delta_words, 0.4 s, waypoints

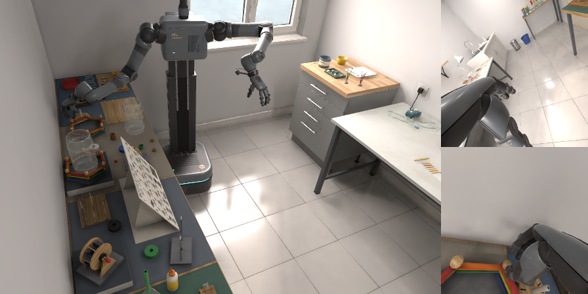R -847 1051 1620, -6 100 1, -99 -6 13, 22, tips 17 28 123, 25 67 125, 6 66 125, -13 40 66. L 257 872 1615, 1 100 1, -70 0 72, 96, tips 17 13 122, 29 -106 123, 6 -107 125, -18 -107 121. Base. Camera 1143, 3 61 80, 100 -6 0

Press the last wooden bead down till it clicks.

R right 0 close 10t500504500i499493499m500495500r500500500 L right 0
